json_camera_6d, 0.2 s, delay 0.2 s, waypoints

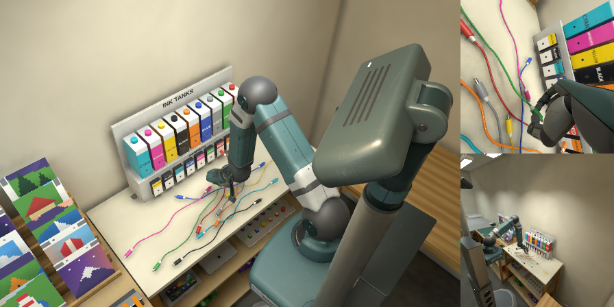R -34 118 1441, 22 36 91, -91 -25 32, 2, tips 17 34 107, 19 55 109, 6 45 63. Base. Camera 1197, 1 -68 -74
{"arm": {"position": [-0.034, 0.118, 1.441], "rotation": [-0.342, 0.897, -0.279, -0.914, -0.249, 0.319], "gripper": 0.002, "thumb": [0.017, 0.034, 0.107], "index": [0.019, 0.055, 0.109], "middle": [0.006, 0.045, 0.063]}, "base": [0.000, 0.000, 0.000]}

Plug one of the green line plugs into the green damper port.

{"arm": {"position": [-0.021, 0.084, 1.442], "rotation": [-0.116, 0.953, -0.279, -0.938, -0.013, 0.347], "gripper": 0.000, "thumb": [0.019, 0.046, 0.100], "index": [0.021, 0.042, 0.100], "middle": [0.006, 0.044, 0.063]}, "base": [0.000, 0.000, 0.001]}
